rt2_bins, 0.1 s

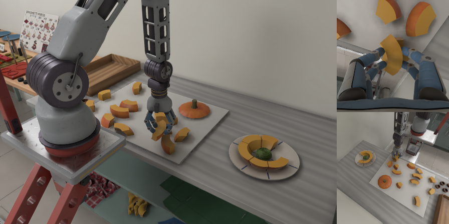R 528 -79 103, 0 0 -100, 39 -92 0, 32, tips 18 -25 146, 18 23 145, -18 23 146, -18 -24 146. Base. Camera -193 -627 751, 69 49 -54, 57 -82 -2

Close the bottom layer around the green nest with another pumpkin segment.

0 137 111 131 128 128 130 221 128 128 128 128 128 128 128 128 128 128 128 128 128 128 128
